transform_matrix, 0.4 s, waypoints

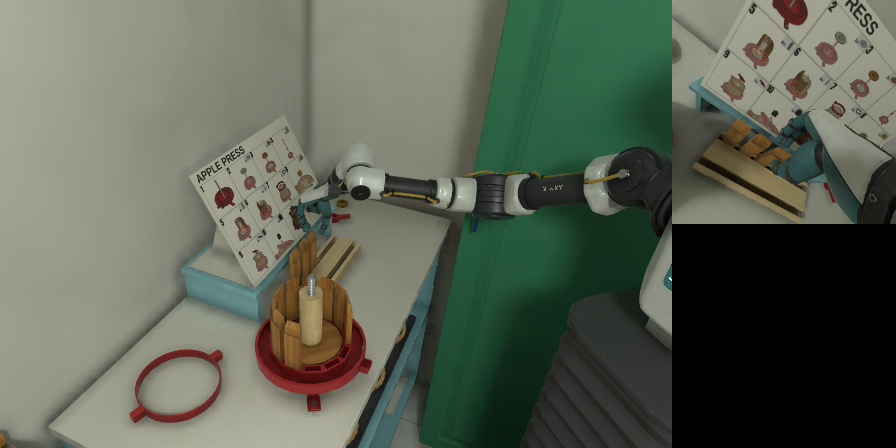R 462 -654 1021, 0 1 -100, 78 -62 -1, 26, tips 15 26 125, 24 67 126, 7 68 125, -10 40 67, -21 39 59. Base. Camera 729 379 1727, -25 -80 -55, -96 28 3
matrix: 0.622 0.783 -0.002 0.462 0.783 -0.622 0.010 -0.654 0.006 -0.008 -1.000 1.021; gripper: 0.026; thumb: 0.015 0.026 0.125; index: 0.024 0.067 0.126; middle: 0.007 0.068 0.125; ring: -0.010 0.040 0.067; little: -0.021 0.039 0.059
base: 0.000 0.000 0.000

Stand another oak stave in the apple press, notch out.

matrix: 0.650 0.760 -0.004 0.461 0.760 -0.650 0.004 -0.681 0.000 -0.005 -1.000 1.011; ring: -0.011 0.040 0.067
